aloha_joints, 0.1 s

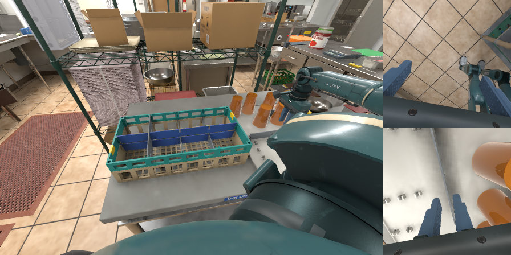R joints 92 108 -100 77 -88 81 -92, 220 -698 99, 1 0 -100, 88 -48 1, 20. L joints 111 83 -92 106 -82 106 -155, 375 433 257, 0 0 -100, 0 -100 0, 110. Torso joints 432. Base. Head -40 42. Camera 94 -54 517, 57 -48 -67, -64 -77 0
[1.929, 1.446, -1.613, 1.855, -1.436, 1.858, -2.712, 1.00, 1.597, 1.884, -1.748, 1.351, -1.544, 1.415, -1.601, 0.18, 0.432, 0.000, 0.000, 0.000, -0.693, 0.732]

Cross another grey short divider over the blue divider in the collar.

[1.930, 1.446, -1.613, 1.855, -1.435, 1.859, -2.713, 1.00, 1.590, 1.872, -1.793, 1.337, -1.526, 1.366, -1.605, 0.18, 0.432, 0.000, 0.000, 0.000, -0.693, 0.732]
